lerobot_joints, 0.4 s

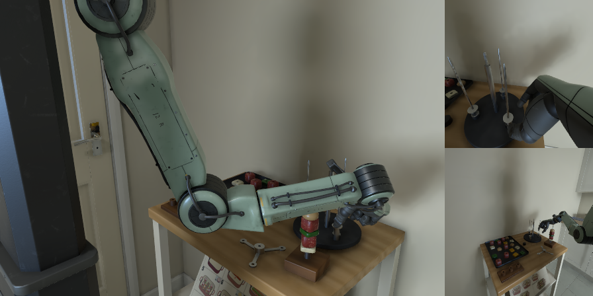R joints 43 14 88 44 -83 -19, 577 -206 92, 9 53 -84, 98 -17 0, 27, tips 19 24 148, 19 88 150, 8 52 89, -13 48 79. Torso joints 791. Base. Camera -253 -614 584, 65 69 -32, 73 -69 -1
{"j1.pos": 42.6, "j2.pos": 14.0, "j3.pos": 88.1, "j4.pos": 43.8, "j5.pos": -82.6, "j6.pos": -19.5, "grip.pos": 23, "thumb_x.pos": 19.2, "thumb_y.pos": 24.0, "thumb_z.pos": 148.4, "index_x.pos": 19.4, "index_y.pos": 87.6, "index_z.pos": 149.6, "middle_x.pos": 7.6, "middle_y.pos": 52.3, "middle_z.pos": 89.3, "ring_x.pos": -13.3, "ring_y.pos": 48.2, "ring_z.pos": 79.4, "t1.pos": 790.9, "forward.pos": 0.0, "left.pos": 0.0, "turn_left.pos": 0.0}

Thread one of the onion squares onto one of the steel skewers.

{"j1.pos": 43.3, "j2.pos": 10.5, "j3.pos": 108.5, "j4.pos": 36.7, "j5.pos": -91.7, "j6.pos": -8.9, "grip.pos": 23, "thumb_x.pos": 19.2, "thumb_y.pos": 23.4, "thumb_z.pos": 148.4, "index_x.pos": 19.2, "index_y.pos": 87.3, "index_z.pos": 149.5, "middle_x.pos": 7.4, "middle_y.pos": 52.6, "middle_z.pos": 89.1, "ring_x.pos": -13.4, "ring_y.pos": 48.8, "ring_z.pos": 79.1, "t1.pos": 790.9, "forward.pos": 0.1, "left.pos": 0.0, "turn_left.pos": 0.0}
